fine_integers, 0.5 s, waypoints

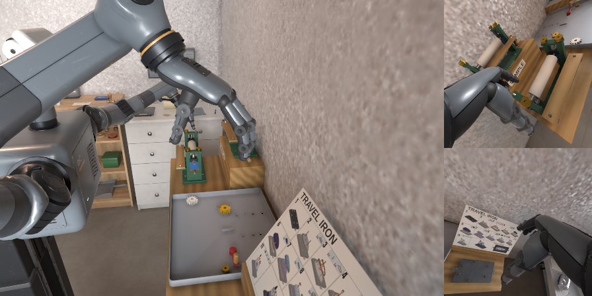R 412 -331 590, 0 0 -100, 91 -42 0, 96, tips 17 -13 122, 29 106 123, 6 107 125, -18 107 121. L 464 692 223, 0 0 -100, -81 59 0, 69, tips 16 11 122, 29 -105 124, 6 -45 79, -13 -40 66. Base. Camera 340 -730 775, 20 88 -44, 97 -22 1
41248,-33074,58992,-26464,-16849,9,9600,1683,-1273,12192,2906,10598,12349,560,10701,12461,-1797,10681,12108,46361,69238,22277,-14155,28011,14,6946,1634,1115,12239,2895,-10493,12387,560,-4469,7934,-1309,-4000,6649,0,0,0

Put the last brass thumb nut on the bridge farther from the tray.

41250,-33083,58991,-26462,-16847,6,9600,1682,-1267,12195,2905,10593,12350,560,10697,12462,-1797,10676,12109,46440,68081,23231,-13805,28063,132,5533,1684,185,12317,2791,-9360,12497,560,-4362,7515,-1320,-4039,6620,-1,0,-4
